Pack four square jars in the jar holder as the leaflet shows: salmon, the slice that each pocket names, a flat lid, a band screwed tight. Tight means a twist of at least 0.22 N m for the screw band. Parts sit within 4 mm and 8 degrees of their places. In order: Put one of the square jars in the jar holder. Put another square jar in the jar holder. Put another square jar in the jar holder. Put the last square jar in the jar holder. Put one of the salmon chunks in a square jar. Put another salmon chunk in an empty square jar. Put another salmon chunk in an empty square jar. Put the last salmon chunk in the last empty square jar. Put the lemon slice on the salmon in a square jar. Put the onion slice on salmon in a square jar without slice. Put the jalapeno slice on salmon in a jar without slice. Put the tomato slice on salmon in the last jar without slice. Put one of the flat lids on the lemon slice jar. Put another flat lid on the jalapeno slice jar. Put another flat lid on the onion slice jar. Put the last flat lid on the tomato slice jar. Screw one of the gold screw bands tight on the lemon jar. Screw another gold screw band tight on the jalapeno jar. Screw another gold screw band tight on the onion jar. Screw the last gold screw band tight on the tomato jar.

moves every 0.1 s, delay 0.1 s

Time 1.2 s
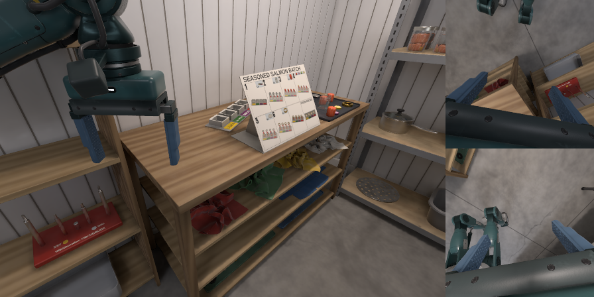C531 R606557274500600500600500493110e630528209 L468548319500600500400500507110e402523298 E503531

hold
R500500496500501500500
R501500491500503500500
R502500481500506500500
R502500469500509500500
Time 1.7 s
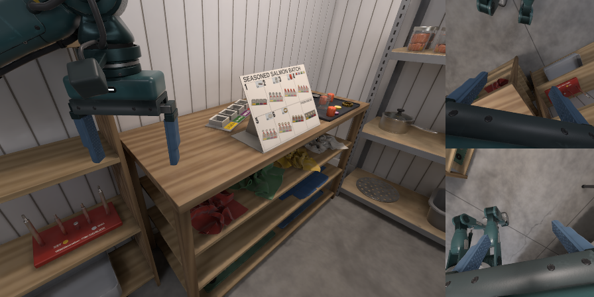C531 R606557271500600500599500490110e629527206 L468548319500600500400500507110e402523298 E503531

R503500461500511500500
R504501457500512500500
R504501458500513500500
R503501460499512500500
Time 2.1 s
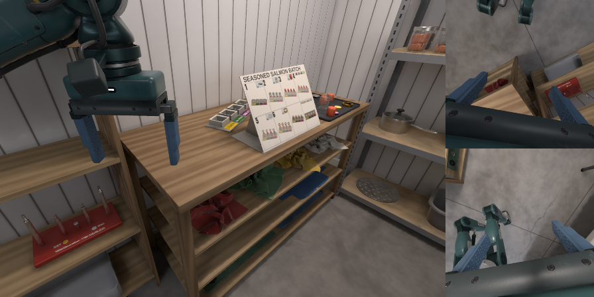C531 R607557254500600501596500473110e618525186 L468548319500600500400500507110e402523298 E503531

R503500468499509500500
R502500480499506500500
R501500489499504500500
R500500496
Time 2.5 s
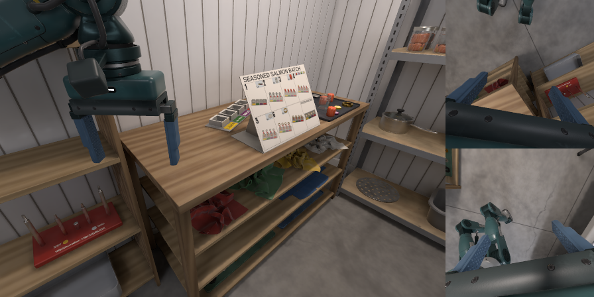C531 R608558242500600500592500461110e607529173 L468548319500600500400500507110e402523298 E503531

R500500500500500500500
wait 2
R500500500
hold
R500497500e499495499 L500497500e500497500
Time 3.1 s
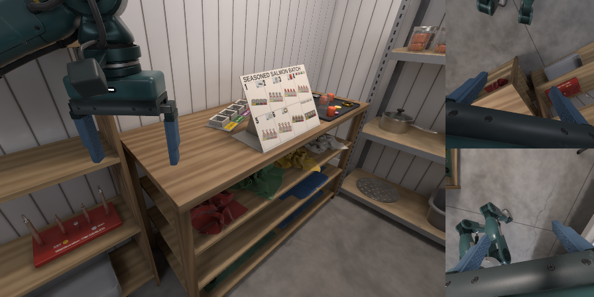C531 R608558241500600500592500460110e607529172 L468548319500600500400500507110e402523298 E503531

R500492500e499491499 L500492500e500492500
R500487500e499487500 L500487500e500487500
R500483500e500483500 L500483500e500483500
R500479500e500479500 L500479500e500479500
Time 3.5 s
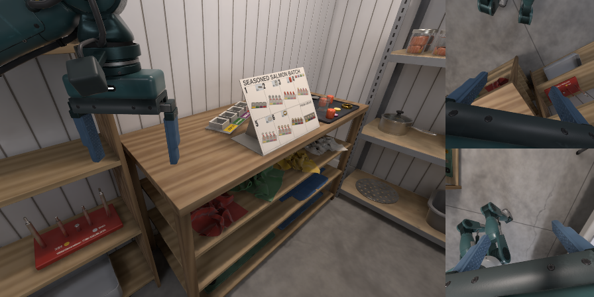C531 R608557241500600500592500460110e606530172 L468548319500600500400500507110e402523298 E503531

R500475500e501477501 L500475500e501477500
R500476500e501478501 L500476500e501478500
R500477500e500479500 L500477500e501478500
R500479500e500480500 L500479500e500479500
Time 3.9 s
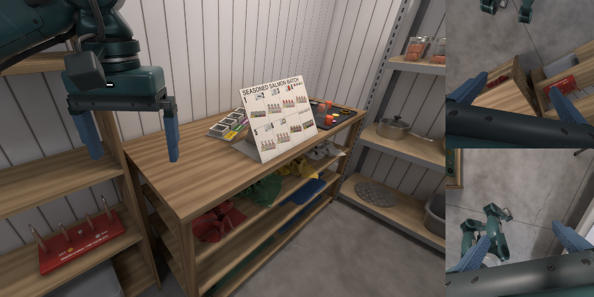C531 R608556241500600500592500460110e606530172 L468547319500600500400500507110e402523298 E503531

R500480500e500480500 L500480500e500480500
R500481500e500480500 L500481500e500481500
R500480500e500480500 L500480500e500481500
R500481500e500481500 L500481500e500481500
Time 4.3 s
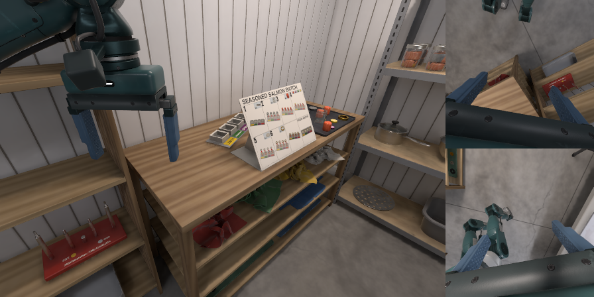C531 R608556241500600500592500460110e607529172 L468547319500600500400500507110e402523298 E503531

R500482500e500481500 L500482500e500481500
R500481500e500481500 L500481500e500480500
R500479500e500480500 L500479500e500480500
R500481500e500480500 L500480500e500480500
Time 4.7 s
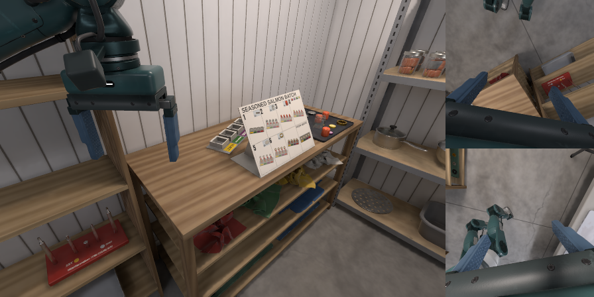C531 R608556241500600500592500460110e606529172 L468546319500600500400500507110e402523298 E503531

R500481500e500480500 L500480500e500480500
R500480500e500480500 L500480500e500480500
R500481500e500480500 L500481500e500480500
R500480500e500480500 L500481500e500480500
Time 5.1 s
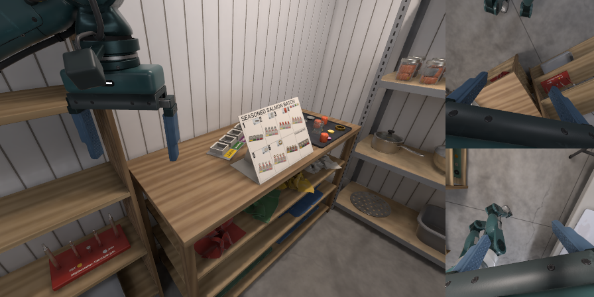C531 R608556241500600500592500460110e607529172 L468546319500600500400500507110e402523298 E503531

R500479500e500480500 L500480500e500480500
R500480500e500480500 L500480500e500480500
R500482500e500480500 L500481500e500481500
R500485500e499482499 L500485500e499482500
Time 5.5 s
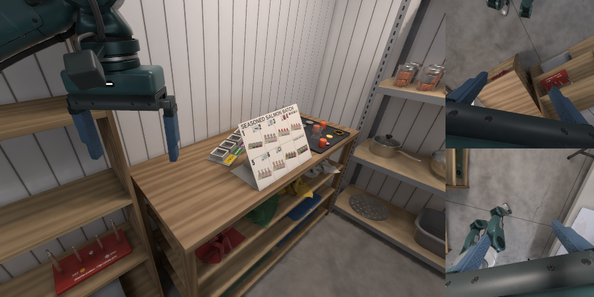C531 R608556241500600500592500460110e607529172 L468547319500600500400500507110e402523298 E503531

R500489500e499486498 L500490500e498486500
Re500493500 L500495500
R500499500
hold
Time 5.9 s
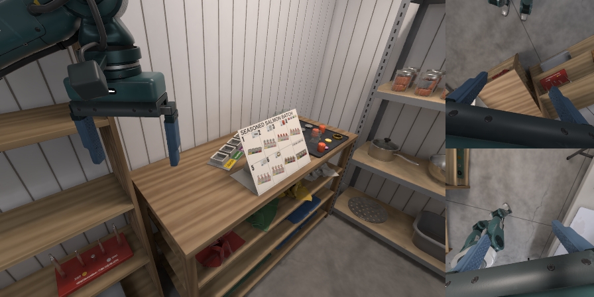C531 R608558241500600500592500460110e606529172 L468549319500600500400500507110e402523298 E503531

hold
L500499500
hold
B504498496
B513494487
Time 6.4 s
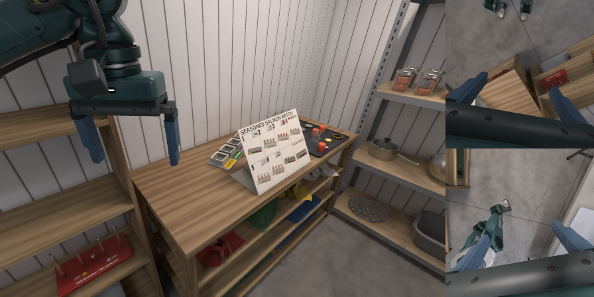C531 R608558241500600500592500460110e606529172 L468548319500600500400500507110e401523298 E503531

B525488475
B536482463
B544478454
B550474447
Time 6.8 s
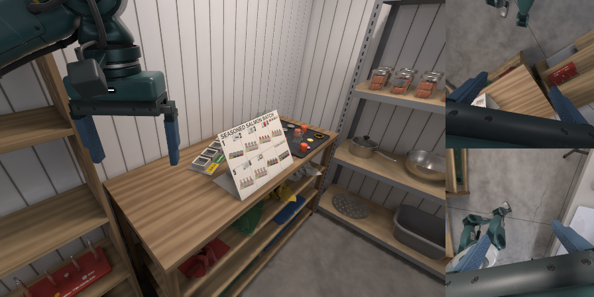C531 R608558241500600500592500460110e606529171 L468548319501600500400500507110e399523294 E503531

B553472444
B553473445
B550475447
B544478454
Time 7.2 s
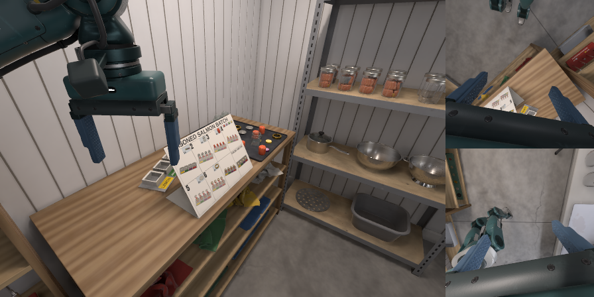C531 R608558241500600500592500460110e606529171 L468548319500600500400500507110e398523293 E503531

B535482463
B525487473
B513493486
B505498496
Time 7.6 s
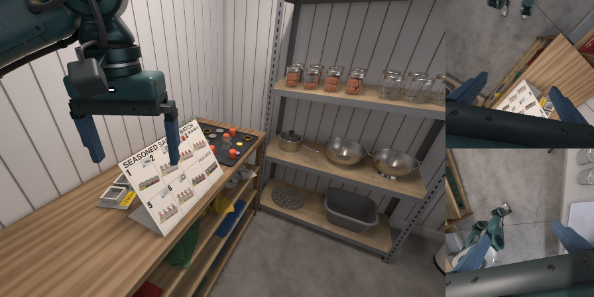C531 R608558241500600500592500460110e606529171 L468548319500600500400500507110e401523297 E503531

B503500501
B507498501
B513495500
B518494499
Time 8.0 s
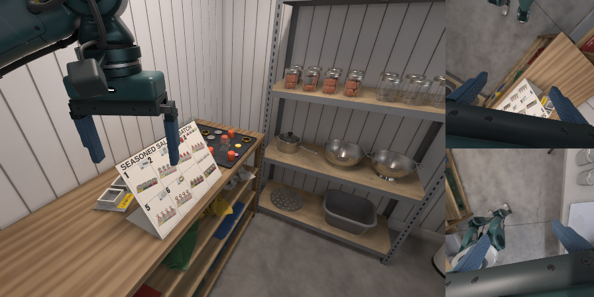C531 R608558241500600500592500460110e607529172 L468548319500600500400500507110e402523299 E503531

B522492499
B526491500
B530490500
B534488500
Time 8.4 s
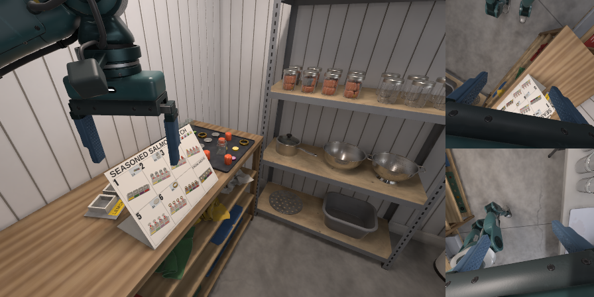C531 R608558241500600500592500460110e607529172 L468548319500600500400500507110e402523298 E503531

B537487500
B541486500
B544484500
B548483500
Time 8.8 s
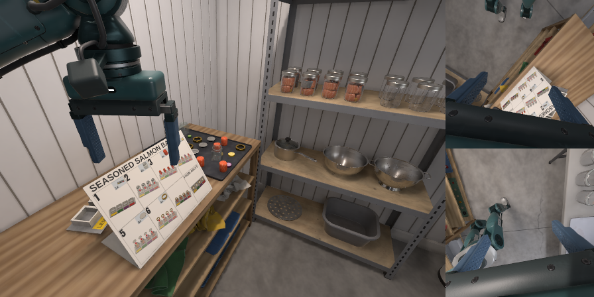C531 R608558241500600500592500460110e606529172 L468548319500600500400500507110e402523298 E503531

B551482499
B553481499
B556480500
B559480500
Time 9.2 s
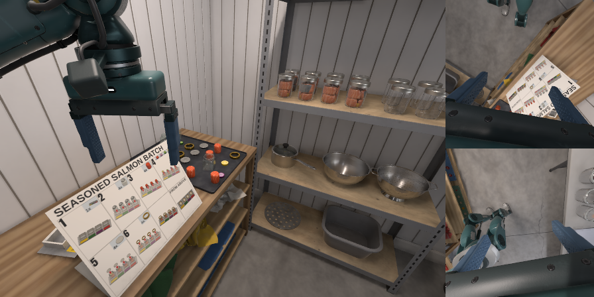C531 R608558241500600500592500460110e605529169 L468548319500600500400500507110e400523295 E503531

B561479500
B563478500
B564477500
B566477499
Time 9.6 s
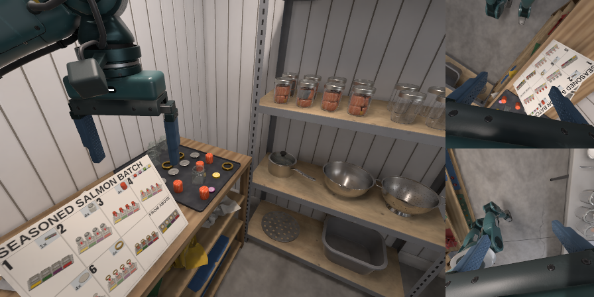C531 R608558241500600500592500460110e606529172 L468548319500600500400500507110e402523298 E503531

B567477499
B568476500
B569475500
B569476500
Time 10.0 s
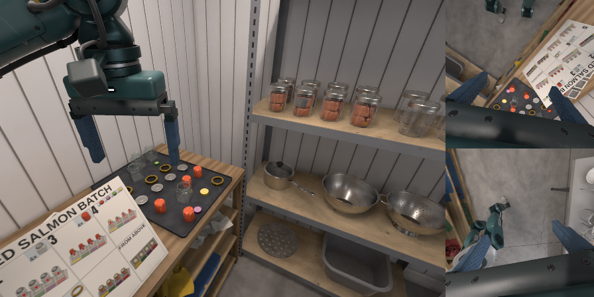C531 R608558241500600500592500460110e605529168 L468548319500600500400500507110e400523294 E503531

B569476499
B568476499
B568476500
B568476500
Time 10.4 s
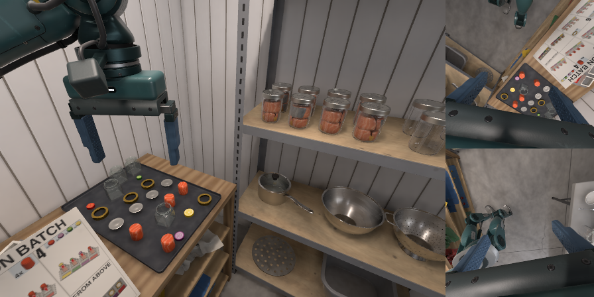C531 R608558241500600500592500460110e605529168 L468548319500600500400500507110e400523294 E503531

B567477500
B565477500
B564477500
B562478499
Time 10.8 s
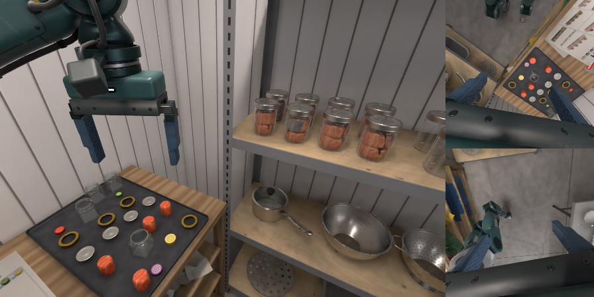C531 R608558241500600500592500460110e605529168 L468548319500600500400500507110e400523294 E503531

B560479499
B558480500
B555481500
B552482500
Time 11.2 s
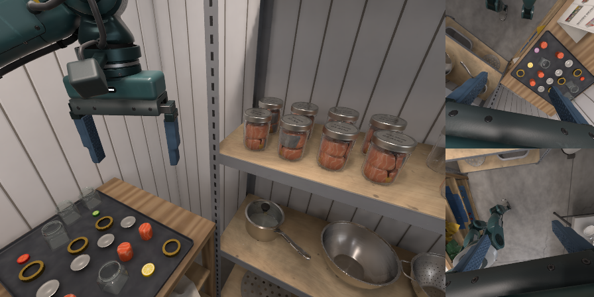C531 R608558241500600500592500460110e605529168 L468548319500600500400500507110e400523295 E503531

B549483500
B546484500
B542485499
B539486499
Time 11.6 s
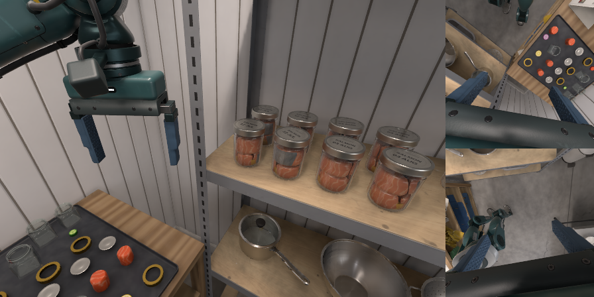C531 R608558241500600500592500460110e605529169 L468548319500600500400500507110e400523295 E503531

B535487500
B531489500
B528490500
B524492500
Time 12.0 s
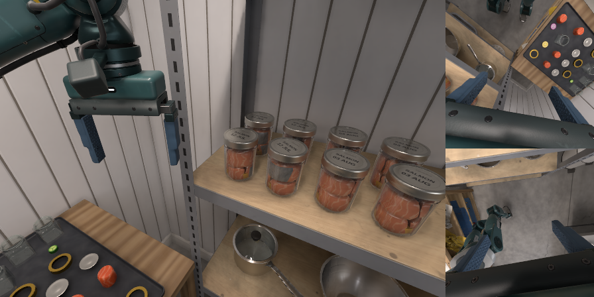C531 R608558241500600500592500460110e606529170 L468548319500600500400500507110e401523296 E503531

B519494500
B515495500
B511496500
B506498500
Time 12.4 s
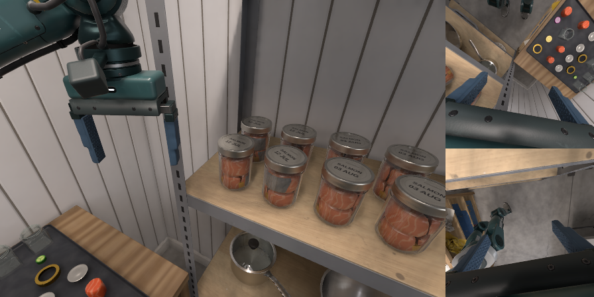C531 R608558241500600500592500460110e606529171 L468548319500600500400500507110e401523297 E503531

hold
hold
hold
hold
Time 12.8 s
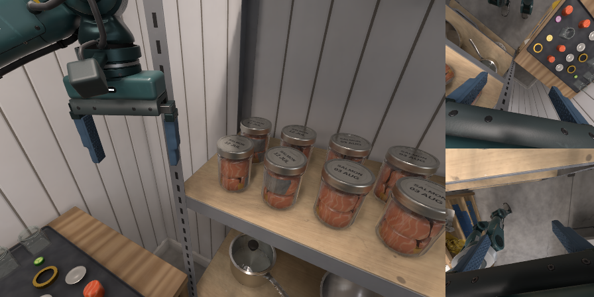C531 R608558241500600500592500460110e607529172 L468548319500600500400500507110e402523298 E503531

hold
E510502
E534508
E566516
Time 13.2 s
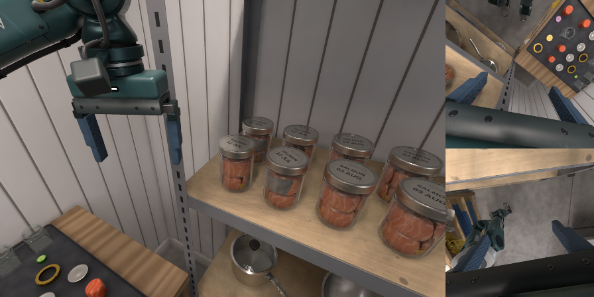C532 R608558239500600500591500458110e605529169 L470548320500600500400500509110e403523300 E504531

E598524
E619529
E624530
E612527
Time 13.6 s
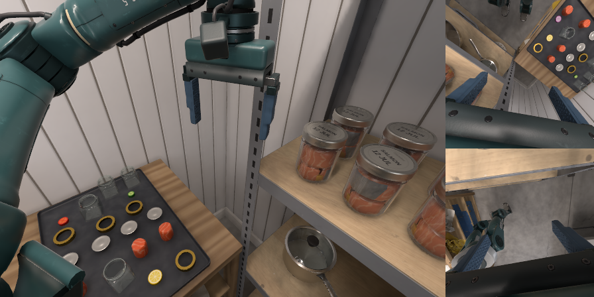C537 R603555194500600500565500424110e572527132 L511546325500600500413500549110e442521334 E529537

E586521
E551512
hold
hold
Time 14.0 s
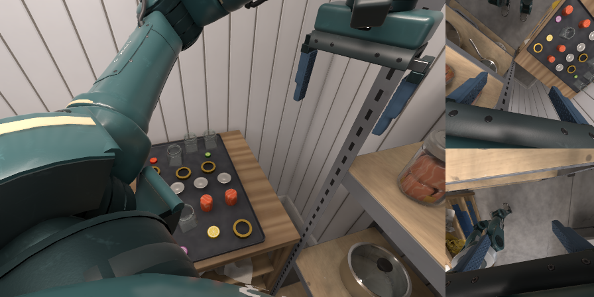C542 R585554162500600500536500407110e534525114 L543544316500600500435500576110e481519348 E548542

hold
hold
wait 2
L497505506500493501464e492497501
L493511514499485501500e482496502
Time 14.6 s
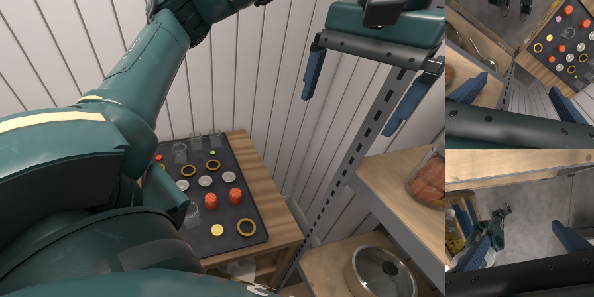C543 R583554159500600500533500406110e531525113 L545544315500600500437500578110e484519349 E550542

L488518524498473502500e471496503
L484525533497463502500e466505505
L483528538496458502500e466514506
L483530539495457501500e467518505
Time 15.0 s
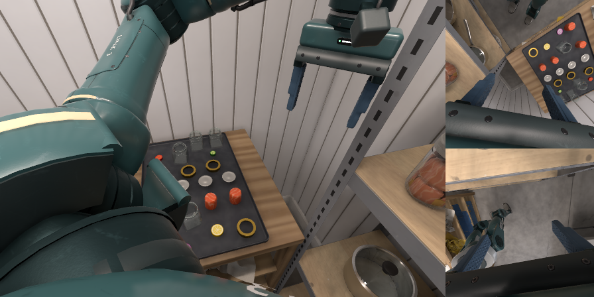C543 R583554159500600500533500406110e531525113 L540552325498600497412500547080e473518351 E550542

L483530539495456500500e466518503
L483529539496456500500
L484530539496456499500
L484530540496456498500
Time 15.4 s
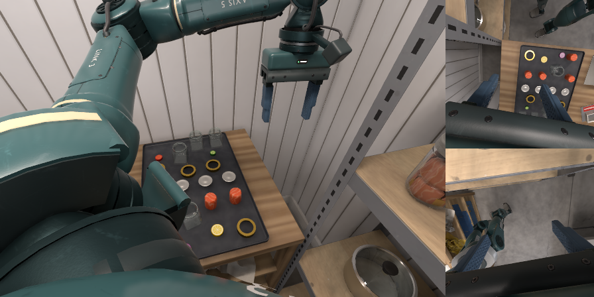C543 R583553159500600500533500406110e531525113 L533565343502599488402500481074e458526352 E550542

L484530540496456497500
L484530541497456497500
L485529541498457496500
L485529542498456496500
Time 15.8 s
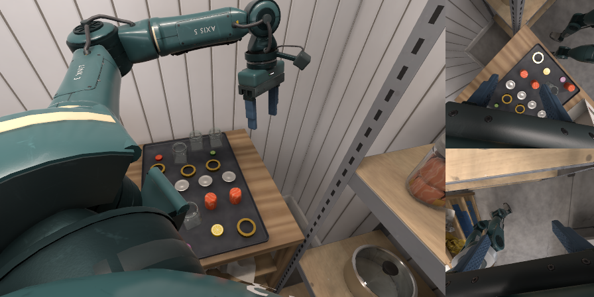C543 R583553159500600500533500406110e531525113 L526578361514598487436500423074e446534351 E550542

L484529542499456495500
L483530543500456495500
L483530543501456495500
L483530544502456496500
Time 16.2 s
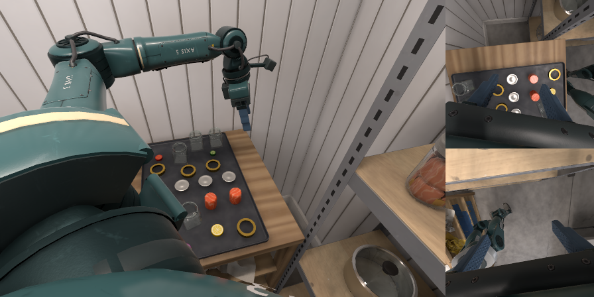C543 R583553159500600500533500406110e531525113 L520592380526596499499499400074e437539348 E550542

L483529544503456496500
L482529544503456496500
L481529543504456496500e507502504
L481529543505456497500e513501506
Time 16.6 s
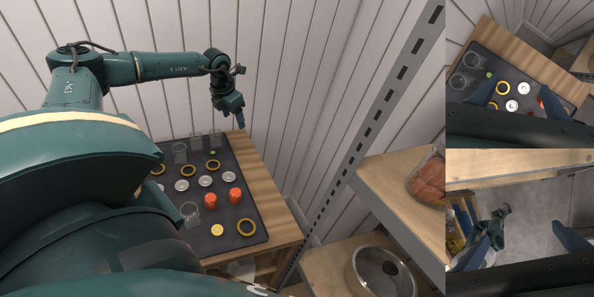C543 R583553159500600500533500406110e531525113 L512605400526594520562500422074e435542347 E550542

L480528543505456498500
L480528542506457499500
L480528541506457499500
L481527538506460500500
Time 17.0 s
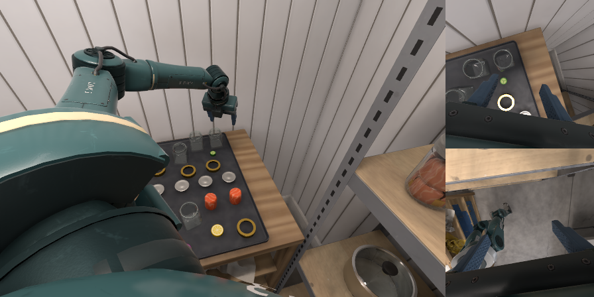C543 R583554159500600500533500406110e531525113 L503619419509592539598500478074e444545351 E550542

L486521528504470501500
L492513517503481501500
L497506508502491500500
hold
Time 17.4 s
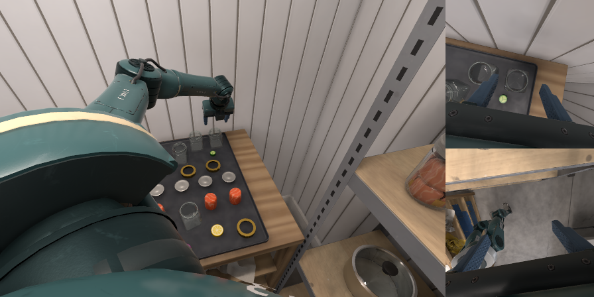C543 R583554159500600500533500406110e531525113 L496628432489589544597500525074e458551353 E550542

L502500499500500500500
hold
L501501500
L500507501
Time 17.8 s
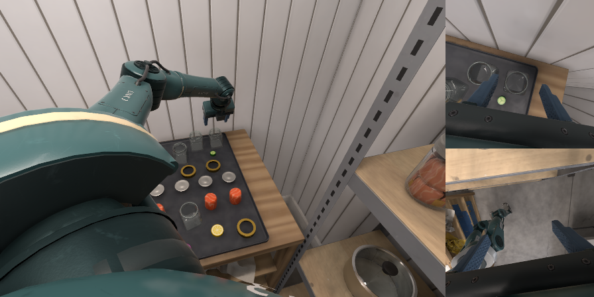C543 R583554159500600500533500406110e531525113 L496629432488589544596500527074e460551353 E550542

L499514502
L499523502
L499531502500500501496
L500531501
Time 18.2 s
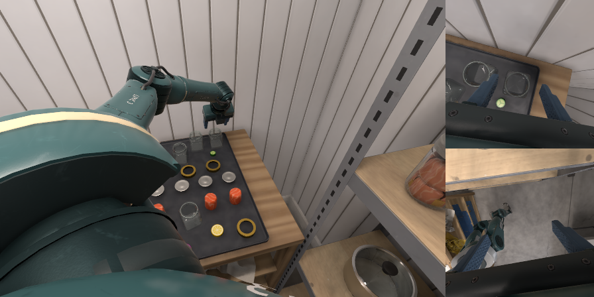C543 R583554159500600500533500406110e531525113 L496633433488589544596500527074e463555353 E550542

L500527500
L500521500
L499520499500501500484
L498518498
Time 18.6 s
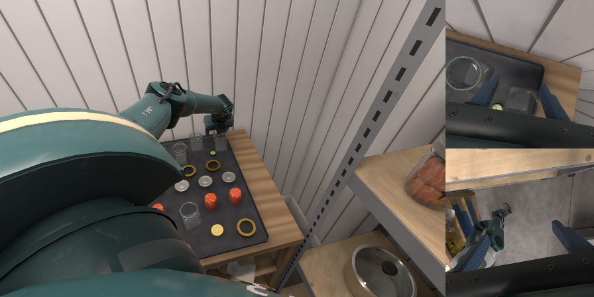C542 R583554159500600500533500406110e531525114 L496645435488589545596499528070e469562352 E550542

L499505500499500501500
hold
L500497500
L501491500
